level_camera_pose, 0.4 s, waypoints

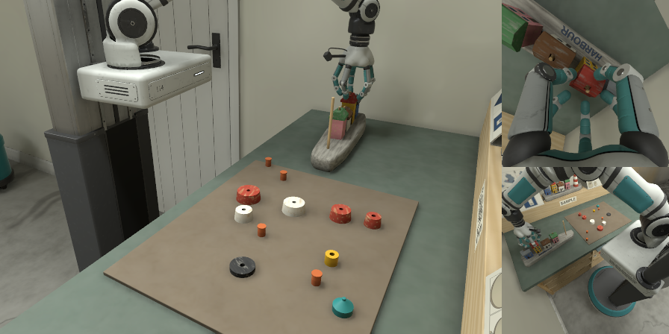R 330 331 1216, -2 100 1, 68 1 73, 54, tips 0 -35 147, 33 -11 146, 21 29 146, -21 28 147, -33 -11 146. Base. Camera 1292, 0 44 90, 100 -1 0
R582583554498600501568501573054t500500500i500500500m500500500r500500500l500500500 B500500500

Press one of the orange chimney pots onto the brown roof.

R575572547498600501568501573046t500505500i496501500m497496500r503496500l504501500
